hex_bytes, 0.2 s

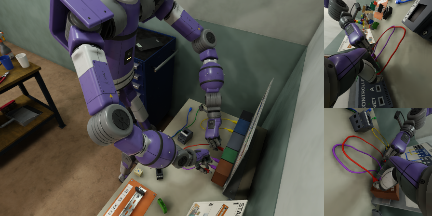R 207 795 436, 50 82 -28, 52 -3 85, 1, tips 15 36 124, 16 59 125, 7 45 63, -10 43 56. L 281 797 556, 47 82 -32, 53 3 85, 6, tips 16 -32 124, 16 -63 125, 6 -42 71, -10 -40 64. Base. Camera 1526, 2 70 71, 100 -2 0

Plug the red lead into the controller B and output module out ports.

800800800800800800FE8800800800800800800800800800800800800800800800800800800EED8008008008008008008047FA81A8017FE80E800800800
